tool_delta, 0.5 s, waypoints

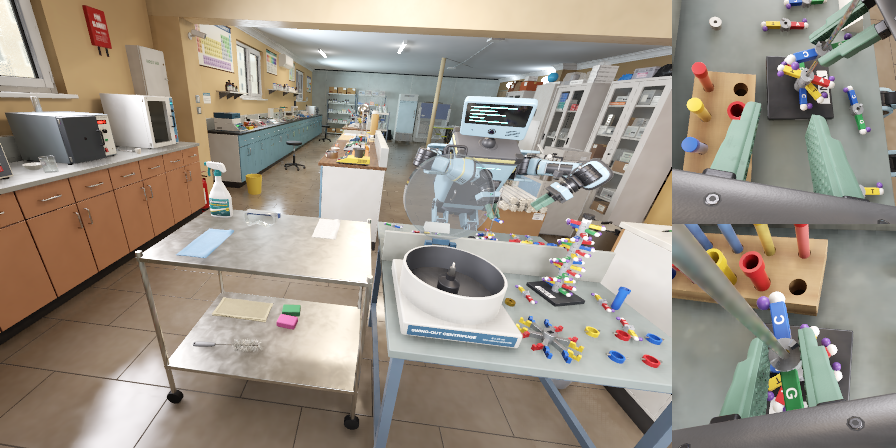R 792 459 1253, 17 74 -65, -97 1 -24, 23. L 908 368 1169, -64 74 20, 28 -1 96, 36. Base. Camera 618, 2 40 92, 100 -6 0

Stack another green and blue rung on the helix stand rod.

R455501551501499499477 L501500499 B499500500
